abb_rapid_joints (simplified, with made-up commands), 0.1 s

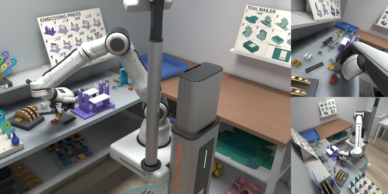R joints -44 22 107 -73 91 130, 548 204 60, 35 -9 -93, 6 -99 12, 30, tips 21 40 177, 34 92 178, 9 92 177, -14 57 94, -30 55 85. Torso joints 401. Base. Camera -752 971 889, 60 -66 -46, -73 -68 2
MoveAbsJ [-44.0,21.7,106.6,-73.3,91.5,130.3], v10, fine, tool0;
g_MoveTo 30.5;
Set_thumb [21.2,40.3,176.6];
Set_index [34.0,92.1,177.5];
Set_middle [8.5,91.9,177.4];
Set_ring [-14.3,56.9,94.0];
Set_little [-30.2,55.5,84.7];
Set_torso [400.8];
Set_base [0.0,0.0,0.0];

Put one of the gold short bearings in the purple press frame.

MoveAbsJ [-43.5,22.7,106.1,-73.3,90.7,130.7], v40, fine, tool0;
g_MoveTo 30.2;
Set_thumb [21.5,40.9,176.7];
Set_index [33.2,92.6,178.4];
Set_middle [8.5,91.7,176.9];
Set_ring [-13.8,57.0,94.0];
Set_little [-29.5,55.5,85.0];
